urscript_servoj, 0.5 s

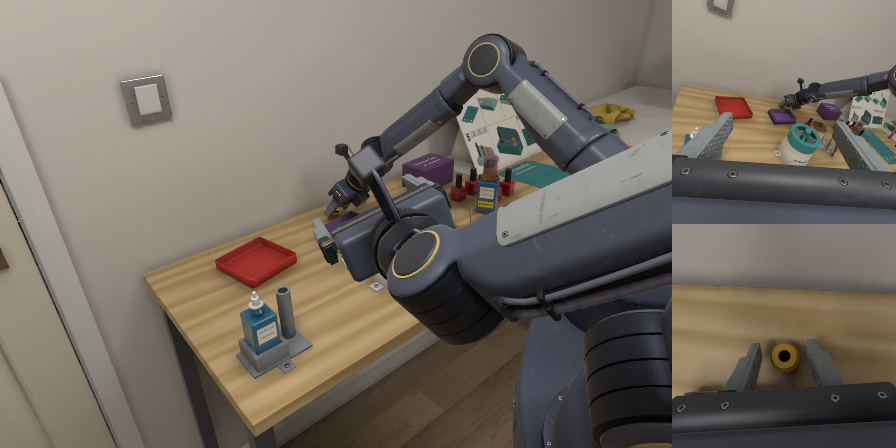R joints 17 51 1 76 112 -16 54, 687 -388 31, 61 -18 -78, -29 -96 0, 49. L joints 9 -15 -4 139 84 51 68, 369 121 323, 63 -76 -16, -70 -65 30, 110. Torso joints 502. Base. Camera 162 572 564, 43 -77 -47, -89 -45 -7
servoj([0.3029, 0.8929, 0.0207, 1.3249, 1.9525, -0.2782, 0.9339]) # right
rq_move(141) # right
servoj([0.1653, -0.2599, -0.0611, 2.4315, 1.4633, 0.8924, 1.1853]) # left
rq_move(0) # left
set_torso([0.502])
set_base([0.000, 0.000, 0.0000])

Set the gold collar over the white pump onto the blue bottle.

servoj([0.2869, 0.9182, -0.0205, 1.3230, 1.9236, -0.2440, 0.9847]) # right
set_base([0.000, 0.000, 0.0002])
